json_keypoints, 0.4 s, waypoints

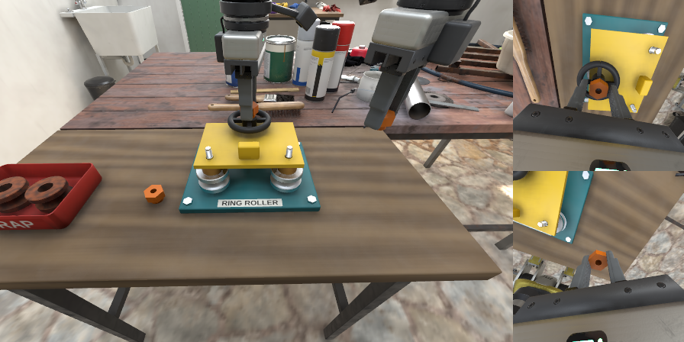R 394 -178 954, 0 0 -100, 61 -79 0, 29. L 481 14 924, 0 0 -100, -99 12 0, 39. Base. Head 0 43. Camera 123 0 1099, 73 0 -68, 0 -100 0
{"right": {"points": [393.8, -178.3, 1074.0, 379.3, -159.1, 954.0, 408.9, -197.6, 954.1]}, "left": {"points": [481.1, 13.8, 1043.5, 452.3, 17.6, 923.5, 510.4, 10.3, 923.5]}, "base": [0.0, 0.0, 0.000], "head": [-0.001, 0.752]}

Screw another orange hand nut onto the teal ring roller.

{"right": {"points": [393.8, -178.3, 1074.2, 388.0, -170.3, 954.1, 400.2, -186.2, 954.2]}, "left": {"points": [481.1, 13.7, 1043.9, 452.2, 14.6, 923.8, 510.7, 13.0, 924.0]}}
